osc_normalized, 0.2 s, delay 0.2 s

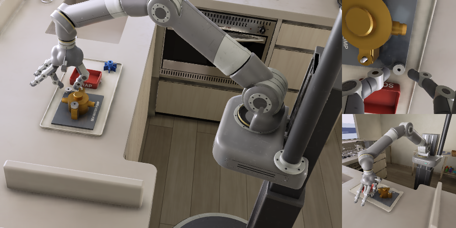R 758 -82 52, 1 0 -100, 96 28 1, 34, tips 0 -30 176, 30 123 159, 0 28 178, -30 122 159. Camera 109 1155 1150, 15 -74 -66, -95 -29 11

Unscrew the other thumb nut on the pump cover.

[-0.121, 0.175, 0.177, -0.002, 0.006, -0.266, 0.55, 0.000, 0.000, 0.000, 0.000, 0.000, 0.000, 0.000, 0.000, 0.000, 0.000, 0.000, 0.000]
